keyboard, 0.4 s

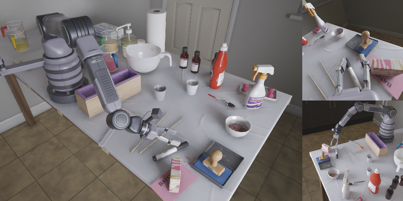R 73 521 481, 86 50 12, 15 -1 -99, 37. Camera 633, 0 61 79, 100 0 0

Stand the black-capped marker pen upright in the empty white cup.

> a21 f48 w11 q15 j2
